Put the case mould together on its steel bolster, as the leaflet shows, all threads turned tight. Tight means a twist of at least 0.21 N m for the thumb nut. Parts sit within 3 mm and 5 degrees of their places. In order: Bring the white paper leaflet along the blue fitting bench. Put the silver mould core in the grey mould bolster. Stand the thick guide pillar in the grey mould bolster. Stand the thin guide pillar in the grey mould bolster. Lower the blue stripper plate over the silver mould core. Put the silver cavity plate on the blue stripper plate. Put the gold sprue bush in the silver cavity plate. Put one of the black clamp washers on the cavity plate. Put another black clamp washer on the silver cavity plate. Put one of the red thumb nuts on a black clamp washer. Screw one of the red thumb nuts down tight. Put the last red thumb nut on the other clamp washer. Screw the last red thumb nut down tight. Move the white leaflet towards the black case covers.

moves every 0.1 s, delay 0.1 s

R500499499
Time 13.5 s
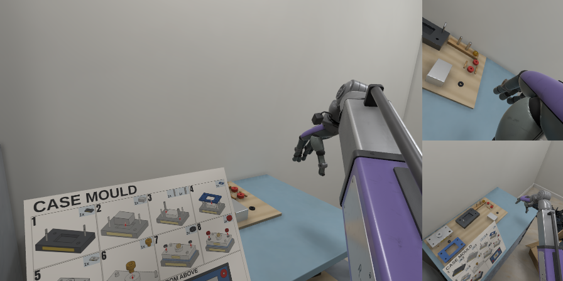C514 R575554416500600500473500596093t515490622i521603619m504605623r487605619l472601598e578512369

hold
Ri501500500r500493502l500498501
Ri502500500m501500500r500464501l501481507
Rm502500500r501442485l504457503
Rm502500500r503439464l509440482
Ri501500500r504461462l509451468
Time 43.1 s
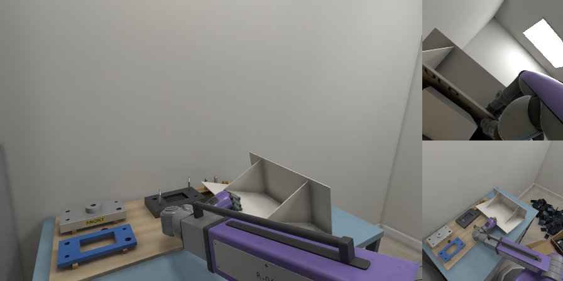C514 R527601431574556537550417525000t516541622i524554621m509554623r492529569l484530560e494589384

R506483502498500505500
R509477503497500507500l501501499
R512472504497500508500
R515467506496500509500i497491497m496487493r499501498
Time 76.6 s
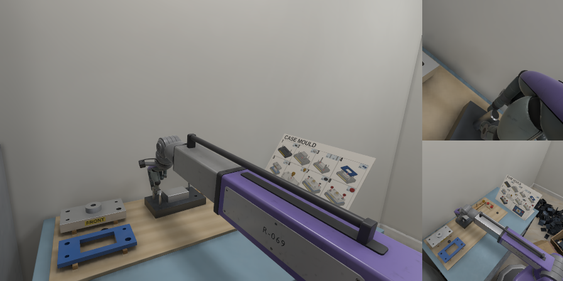C514 R451598458499600503448497585000t516535621i516565623m507532570r492528565l483531557e485551414

Rt500497500i500502500
Rt500496500i500502500m500501507r500501504l500500505
Rt500495501i499502500r499501506
R502494500i499501500m499503512l500501509
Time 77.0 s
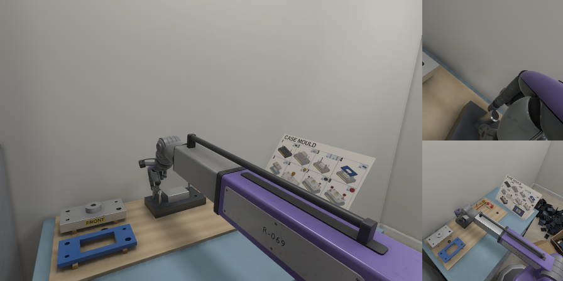C514 R451598458499600503448497585005t516531621i516568623m507532571r492529565l483531558e485551414

R503484500r499502508l500501505
R508477504i500499500
R521478514i500499500m500501503r500501503l500500502
R534484523499500500500m500501503r500501503l500501506
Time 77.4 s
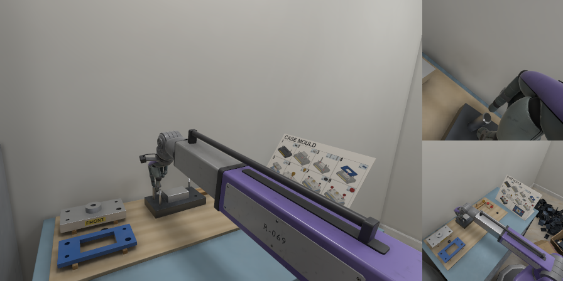C514 R453593459499600503448496585011t515527622i515569623m506535583r491531575l483531565e486546415

R542491528499501500500
R544496530499501500500m500501502l500501503
R545499530m500501502l500501502
R546499530499501499500l500500501
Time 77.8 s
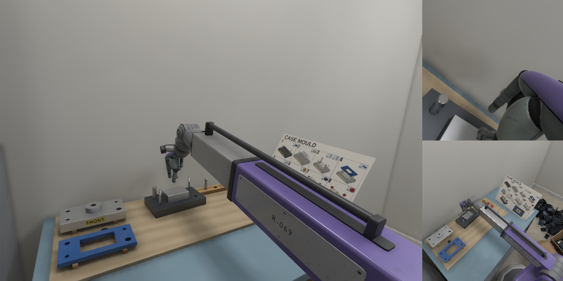C514 R468589470499600502449498586011t515526622i515569623m506536585r491532578l482532570e499543425

R546499531m500500501
R545498531
R545499530500501500500
R542500527
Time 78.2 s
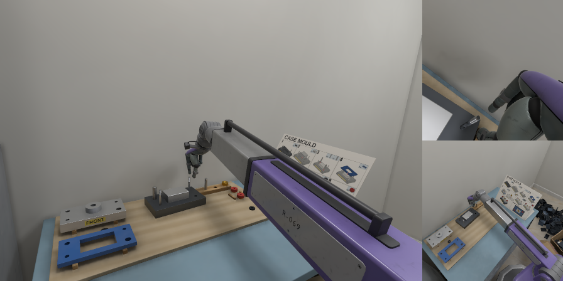C514 R487589483499600501449499586011t515526622i515569623m506536587r491532579l482532570e514542437

R534503522499501499500
R523504515
R511502507
R504499501
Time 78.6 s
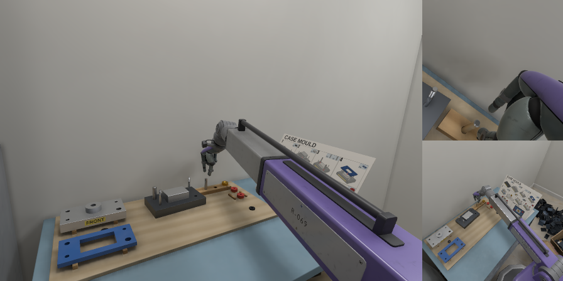C514 R501591493500600499450501587011t515526622i515569623m506536587r491532579l482532570e525543447

hold
hold
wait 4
R500499498
hold
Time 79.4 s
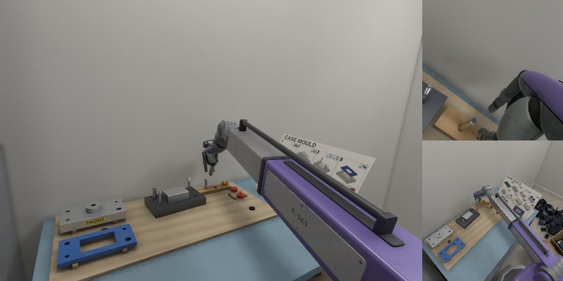C514 R502591493500600500450500587011t515526622i515569623m506536587r491532579l482532570e526543447

R501499499
hold
R501499499
R498506497
R495514494
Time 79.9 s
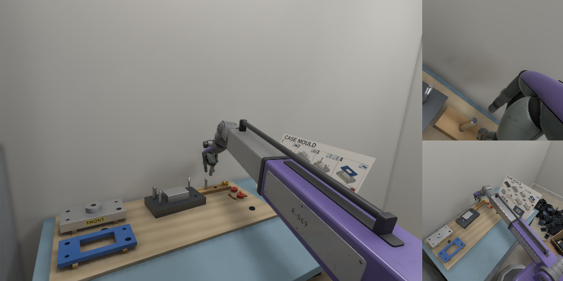C514 R502591493500600500450500587011t515526622i515569623m506536587r491532579l482532570e526543447

R495518495
R498517497
R500514499
R501510499
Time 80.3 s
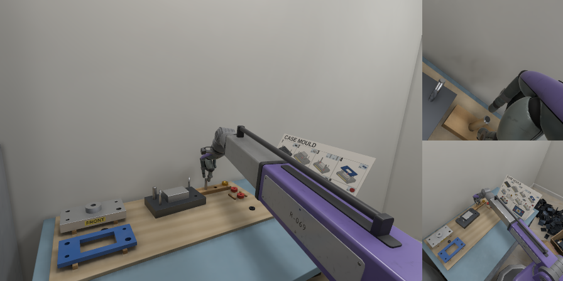C514 R500598491500600500450500587011t515526622i515569623m506536587r491532579l482532570e524549445

R501505499
hold
hold
Rt500502500i500497500
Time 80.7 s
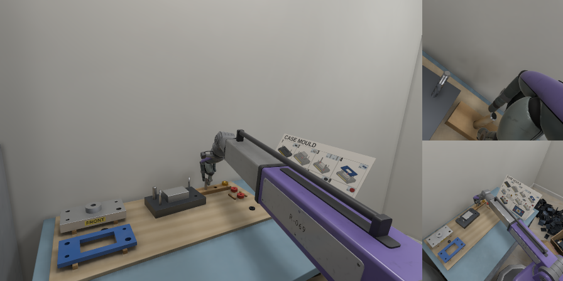C514 R500601491500600500450500587011t515526622i515569623m506536587r491532579l482532570e524552445

Rt499505499i500494499
Rt499506500
R501499499t500505500
Rt500504500i500501500
Rt500504500
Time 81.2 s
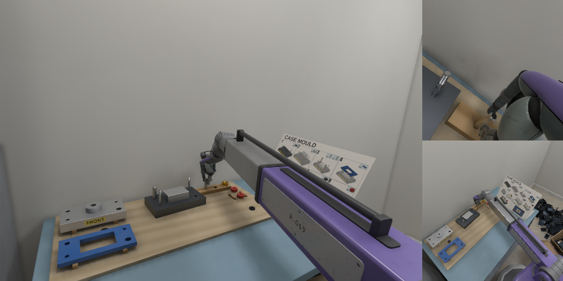C514 R500601491500600500450500587003t515532622i516563622m506536587r491532579l482532570e524552445

Rt500504500
Rt500504500
Rt500504500i500501500
Rt500504500i499506501
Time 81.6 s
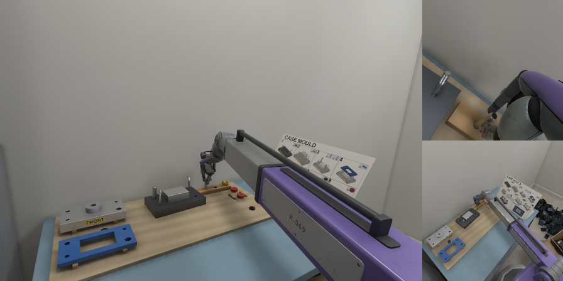C514 R500601491500600500450500587000t515536622i516564622m506536587r491532579l482532570e524552445

Rt500504500
Rt500504500
Rt500505500
Rt500504498i501493499m500499499r500499499
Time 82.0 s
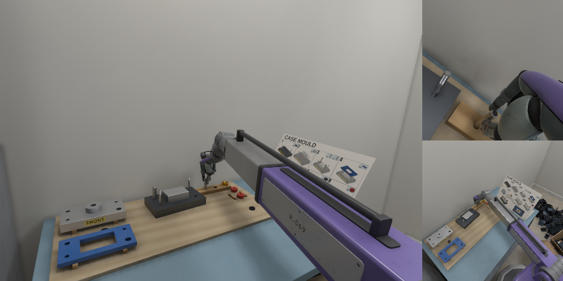C514 R500601491500600500450500587000t515539623i515570623m506537587r491532579l482532570e524552445

Rt500505497i501491499m500498496r500499496l501500497
Rt500504499i501495499m500499499r500500499l500500501
Rt500501499i500502500
Rt500507497i500497499m500499499r500500499l500500501
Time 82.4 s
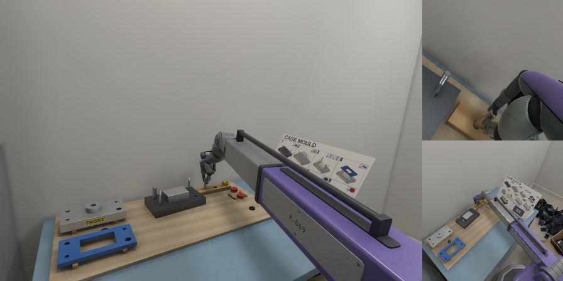C514 R500601491500600500450500587000t515540622i515565623m506536586r491531577l482532568e524552445

Rt501512495i501491499m500498496r500499496l501500497
Rt501513495i502488498l502499496
Rt501512495m500498496r500499496l502499496
Rt501513495i502489498m501498496r500499496l502500496
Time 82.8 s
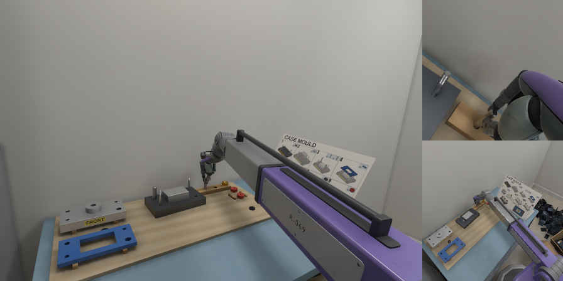C514 R500601491500600500450500587000t516542621i516564623m506536585r492531575l482531567e524552445

Rm501498496r500499496l501499496
Rm501498496r500499496l501499496
R501498499t501515494m500498496r500499496l500499496
R501493499m500498496r500499496
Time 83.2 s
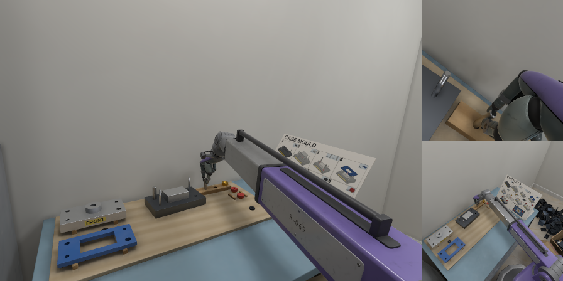C514 R500601491500600500450500587000t516541622i516563622m507535584r492530571l484530562e524552445

R501487499r500499496
R499480496m500498496r500500496l501501498
R497476489
R491480474501500501500m500499496r500500496
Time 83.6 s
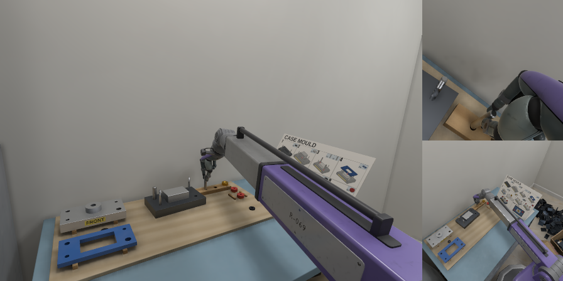C514 R499597491500600500450500587000t516541622i516563622m506535582r492529567l483530558e524548445

R486488460502500501500m501499496l500501499
R484494454
R485497457501500501500m500499496r500500497
R489502468
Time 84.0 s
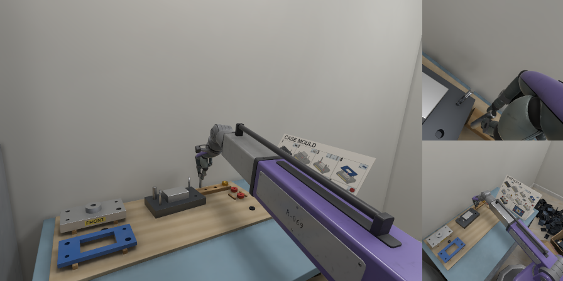C514 R494591477499600502450498587000t516541622i516563622m507534580r492529565l483531556e520544430

R493504478m500499496
R497503489500499500500t502515494m501499496
hold
Rm500499496
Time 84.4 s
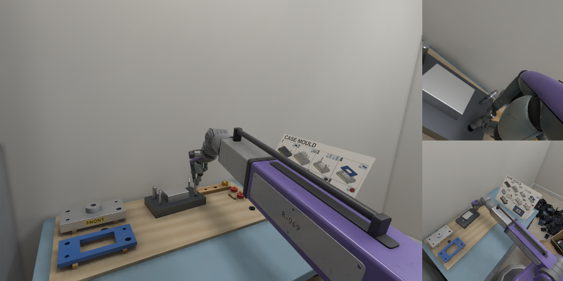C514 R490592467499600503450497587000t516541622i516563622m507534576r492529564l483531556e518546420

Rm500499496
hold
R502499499m500499497
R503500499
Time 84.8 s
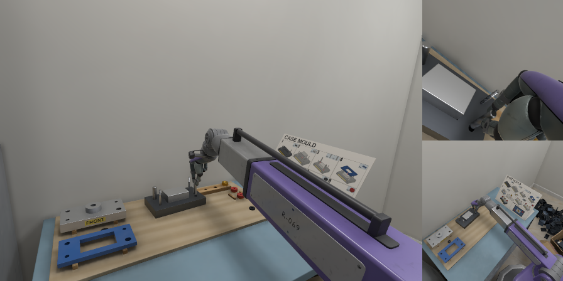C514 R490592467499600503450497586000t516541622i516563622m507533572r492529564l483531556e518546420

R503501499501500501500
R502502500
R501503500
R501504499
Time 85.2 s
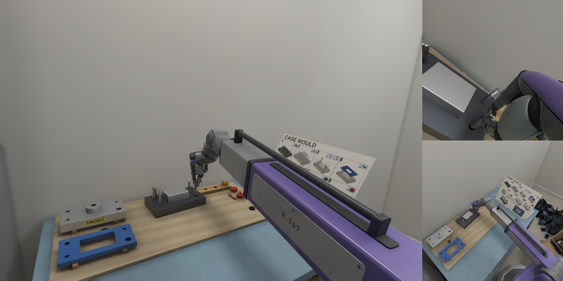C514 R491594467498600503450496586000t516541622i516563622m507532571r492529564l483531556e519547420

R501504499
R501504499
R501504499
R501505499
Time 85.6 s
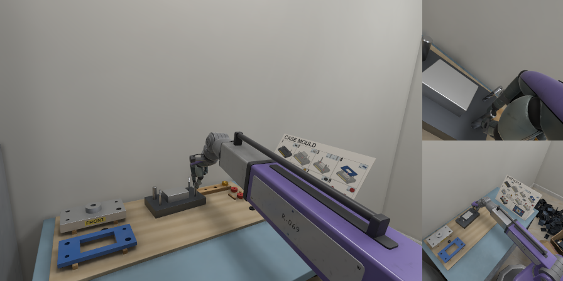C514 R491596467498600503450496586000t516541622i516563622m507532571r492529564l483531556e519549420

R501505500
R501504500
R501502499
R501500499
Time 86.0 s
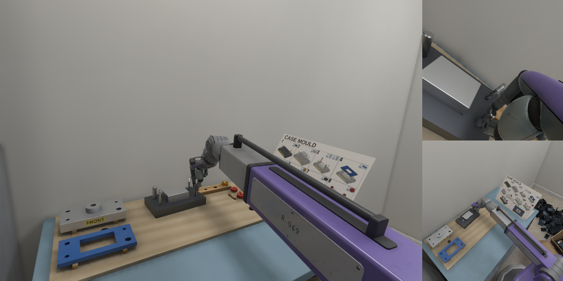C514 R491598467498600503450496586000t516541622i516563622m507532571r492529564l483531556e519551420

hold
R501500500
hold
Rt502511495i500493498r500500499
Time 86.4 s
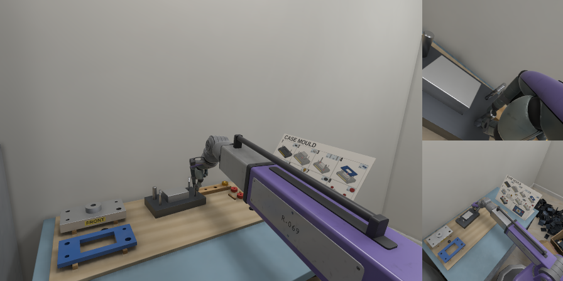C514 R491598467498600503450496586000t516541622i516563622m507532571r492529564l483531556e519551420

Rt501504499i500497500r500500499
R501499499t500499500i500501500m500500501r499500500
Rm500500501r499500500
Rt500499500i500501500m500500499r500500499
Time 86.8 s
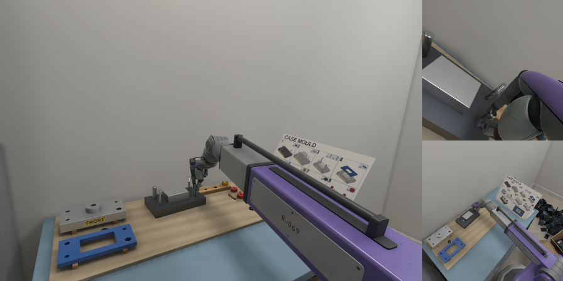C514 R491598467498600503450496586000t516540622i516564623m507532571r492529564l483531556e519551420

Ri500501500m500500499r501500500
Rt500497499i500503500m500500501l500500501
Rt500490499i500507500m500501503r500500503l500499504
Rt500488500i499507500m500502510r499501506l500499507
R501498500i499504500m500502507l500500506
